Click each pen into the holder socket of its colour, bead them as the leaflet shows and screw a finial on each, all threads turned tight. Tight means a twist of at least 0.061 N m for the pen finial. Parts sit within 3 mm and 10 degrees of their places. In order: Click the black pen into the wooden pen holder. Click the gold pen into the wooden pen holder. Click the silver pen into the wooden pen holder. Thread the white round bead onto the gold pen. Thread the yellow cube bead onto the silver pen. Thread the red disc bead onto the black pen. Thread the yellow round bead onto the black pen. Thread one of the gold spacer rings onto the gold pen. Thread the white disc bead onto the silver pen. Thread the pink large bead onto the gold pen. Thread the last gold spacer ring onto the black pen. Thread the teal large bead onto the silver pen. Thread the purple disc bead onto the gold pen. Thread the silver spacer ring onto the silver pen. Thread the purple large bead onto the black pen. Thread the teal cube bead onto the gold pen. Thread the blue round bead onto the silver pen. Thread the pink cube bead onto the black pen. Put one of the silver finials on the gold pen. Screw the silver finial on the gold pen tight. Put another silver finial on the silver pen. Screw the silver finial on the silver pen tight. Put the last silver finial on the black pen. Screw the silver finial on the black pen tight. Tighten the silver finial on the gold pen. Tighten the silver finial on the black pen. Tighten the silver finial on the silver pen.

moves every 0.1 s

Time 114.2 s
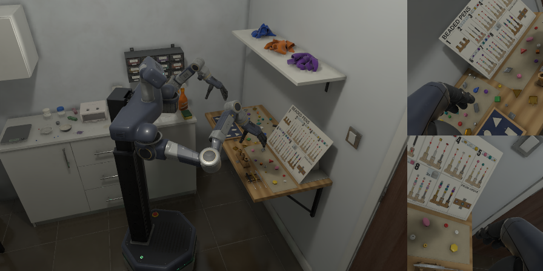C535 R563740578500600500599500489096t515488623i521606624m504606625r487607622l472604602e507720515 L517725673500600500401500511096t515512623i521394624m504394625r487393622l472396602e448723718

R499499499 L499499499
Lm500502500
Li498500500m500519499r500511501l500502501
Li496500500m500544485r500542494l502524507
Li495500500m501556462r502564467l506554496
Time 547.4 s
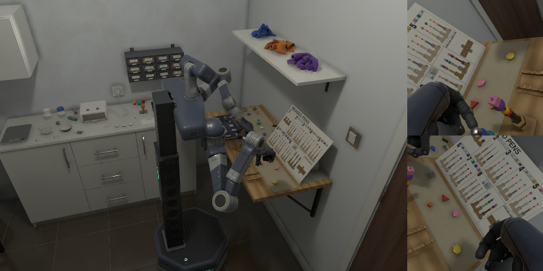C535 R573752549500600500569500573013t517527606i518566608m506543574r490540566l479539559e524756487 L559764616500600500408500539000t517464606i519442608m507456573r490459565l478461559e529702705

Lt497495498i504506498
Lt497494498i503506498
Li502506497
Lt499494498
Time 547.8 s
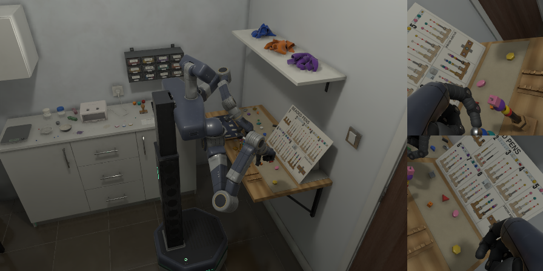C535 R573752549500600500569500573013t517527606i518566608m506543574r490540566l479539559e524756487 L559764616500600500408500539000t512463606i525444608m507456573r490459565l478461559e529702705

Lt497499500i501501499
Lt496502500i503498500
Li503497500
Lt500503500i500496500
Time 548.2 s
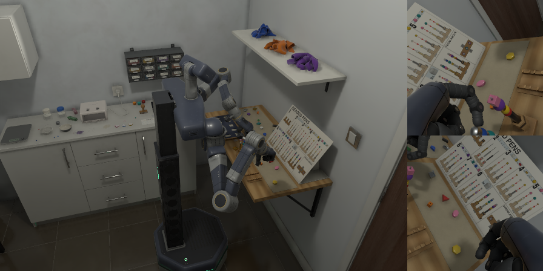C535 R573752549500600500569500573013t517527606i518566608m506543574r490540566l479539559e524756487 L559764616500600500408500539000t508464605i528443608m507456573r490459565l478461559e529702705

Lt506503500i495495500
L498500500t510503500i491496500
Lt510503500i492497500
Lt506500500i495501500
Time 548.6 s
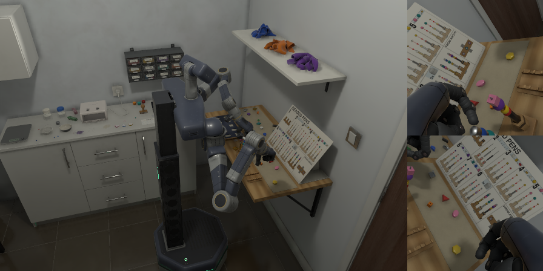C535 R573752549500600500569500573013t517527606i518566608m506543574r490540566l479539559e524756487 L559764616500600500408500539006t517467605i520438608m507456573r490459565l478461559e530702705

Lt502497499i498505499
Lt500494499i500508499
Lt499494499i501508498
hold
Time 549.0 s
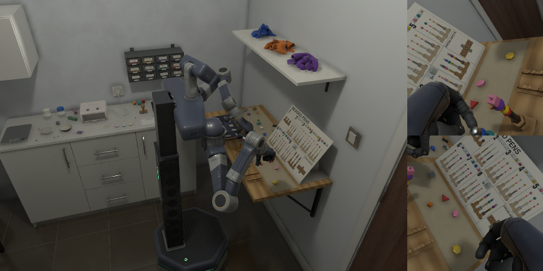C535 R573752549500600500569500573013t517527606i518566608m506543574r490540566l479539559e524756487 L559764616500600500408500539001t518465606i518442608m507456573r490459565l478461559e530702705

Lt498496499
L499500501t498496498i502505498
Lt497495498i503506498
Lt496495498
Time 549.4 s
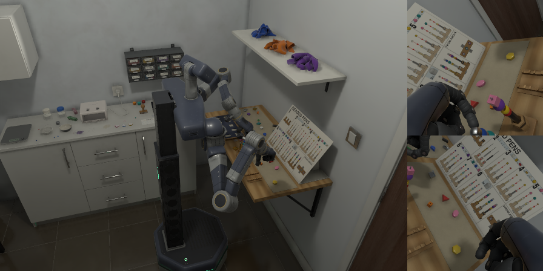C535 R573752549500600500569500573013t517527606i518566608m506543574r490540566l479539559e524756487 L559764616500600500408500539000t516464606i521442609m507456573r490459565l478461559e529702705

Lt497494498i503506497
Lt497494498i502507497
hold
Lt497499500i501502499
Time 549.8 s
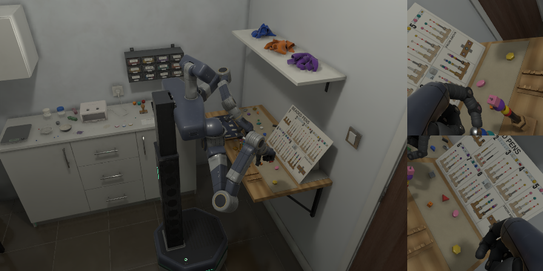C535 R573752549500600500569500573013t517527606i518566608m506543574r490540566l479539559e524756487 L559764616500600500408500539000t511463606i525444608m507456573r490459565l478461559e529702705

Lt496501500i502499500
Lt496502500i503497500
Lt499503500i502497500
Lt504503500i498496500
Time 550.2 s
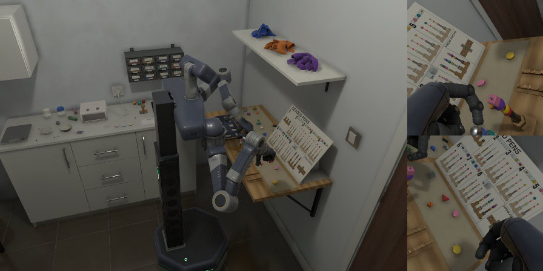C535 R573752549500600500569500573013t517527606i518566608m506543574r490540566l479539559e524756487 L559764616500600500408500539001t508465606i528442608m507456573r490459565l478461559e529702705

Lt509503500i493496500
Lt510503500i490496500
Lt507501500i493499500
Lt504498499i497503499
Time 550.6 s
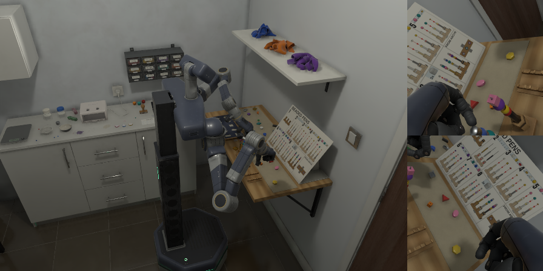C535 R573752549500600500569500573013t517527606i518566608m506543574r490540566l479539559e524756487 L559764616500600500408500539006t518468606i518438608m507456573r490459565l478461559e529702705

Lt501495499i500507499
Lt500494498i501508498
Lt499495499
Lt498496499i501505498
Lt498496499i502505498
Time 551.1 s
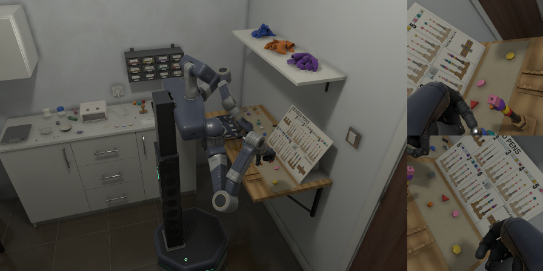C535 R573752549500600500569500573013t517527606i518566608m506543574r490540566l479539559e524756487 L559764616500600500408500539001t518465605i518442608m507456573r490459565l478461559e529702705

Lt497496499
Lt497495499i503506498
Lt497495498
Lt498494498i503507497
